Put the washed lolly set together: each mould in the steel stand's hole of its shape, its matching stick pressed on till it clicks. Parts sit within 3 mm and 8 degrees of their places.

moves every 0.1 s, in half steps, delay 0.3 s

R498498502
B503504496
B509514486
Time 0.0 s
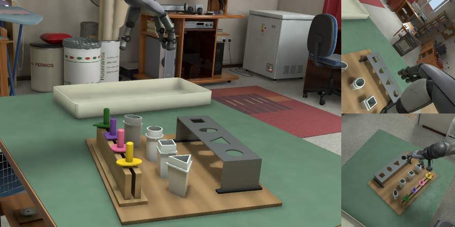C517 R490540483500600500585500552081t513490603i518589604m503590605r489590602e429466415

R499500504 B516524476
B518526474
B513518482
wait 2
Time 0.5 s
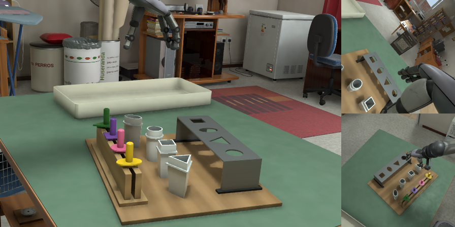C517 R492540485500600500588500548081t513490603i518589604m503590605r489590602e429466419

B500500499
B501502497
B502504497
B503504497
B504505496
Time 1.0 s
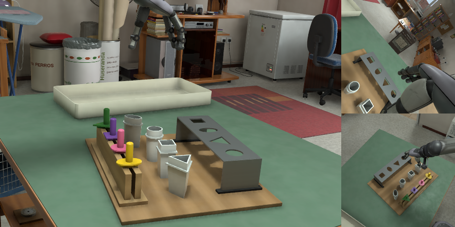C517 R494540485500600501589500546081t513490603i518589604m503590605r489590602e429466422

B504505494
B504506493
B504507493
B505507493
B505507493
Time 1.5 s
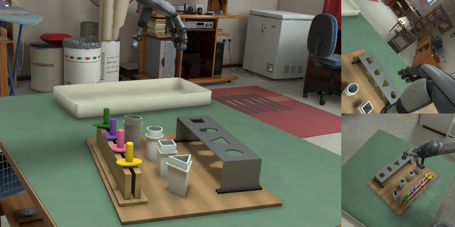C517 R496540487500600500590500544081t513490603i518589604m503590605r489590602e430466424

B506508492
B506509491
B506509491
B506509491
B506509491
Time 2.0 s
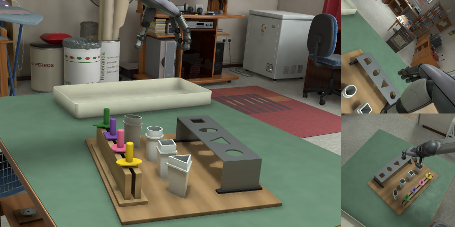C517 R498540488500600500591500542081t513490603i518589604m503590605r489590602e430466427

B506509491
B506509491
B506510490
B506510490
B506509491
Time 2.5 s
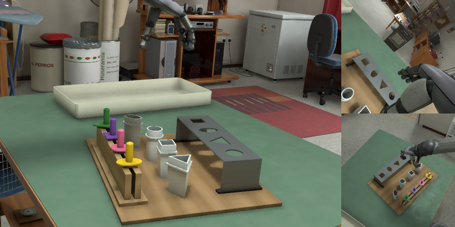C517 R500540489500600500592500539081t513490603i518589604m503590605r489590602e430466430

B506508492
B506508492
B506508492
B505508492
B505507492
